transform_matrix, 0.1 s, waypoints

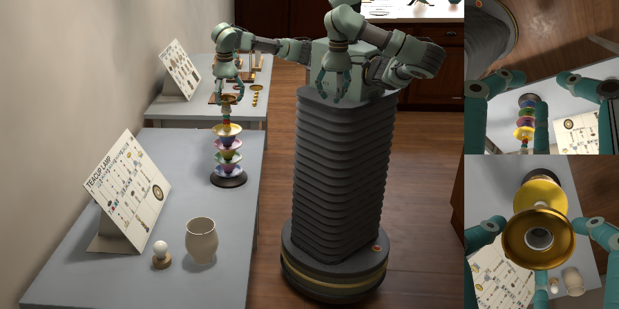R 554 -149 1103, 0 0 -100, 14 99 0, 82, tips 0 -53 147, 41 23 146, -41 23 146. L 437 275 1199, 0 0 -100, 57 82 0, 41, tips 0 28 146, 25 -15 146, -25 -15 146. Base. Camera 1513 1144 1704, -53 -71 -47, -79 62 -3
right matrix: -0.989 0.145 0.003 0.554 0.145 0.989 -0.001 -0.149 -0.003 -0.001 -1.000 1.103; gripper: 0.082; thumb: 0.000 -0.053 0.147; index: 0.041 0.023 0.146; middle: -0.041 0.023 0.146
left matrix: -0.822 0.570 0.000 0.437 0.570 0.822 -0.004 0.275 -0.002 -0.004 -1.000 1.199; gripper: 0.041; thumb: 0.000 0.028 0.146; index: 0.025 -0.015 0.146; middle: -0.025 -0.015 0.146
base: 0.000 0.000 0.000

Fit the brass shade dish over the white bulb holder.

right matrix: -0.988 0.153 -0.006 0.554 0.153 0.988 0.005 -0.149 0.006 0.004 -1.000 1.089; gripper: 0.067; thumb: 0.000 -0.047 0.146; index: 0.031 0.018 0.145; middle: -0.031 0.018 0.145
left matrix: -0.822 0.570 0.000 0.437 0.570 0.822 -0.003 0.275 -0.001 -0.002 -1.000 1.199
base: 0.000 0.000 -0.001
